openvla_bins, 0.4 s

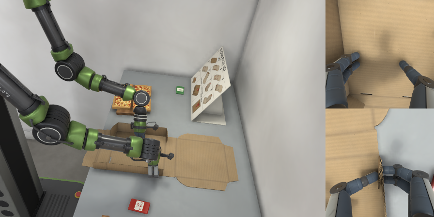R -33 277 1199, 5 77 64, -7 64 -77, 4, tips 0 -10 127, 12 12 129, -12 11 129. L -111 171 1323, -5 76 65, -7 64 -76, 90, tips 0 54 146, 12 -53 147, -12 -53 146. Base. Camera 1828, 9 -76 -64

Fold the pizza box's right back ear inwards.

132 127 130 128 128 128 15 128 123 129 128 133 129 128 133 129 128 128 128 128 128 128 151 128 128 128 128 128 128 128 128 128 128 128 128
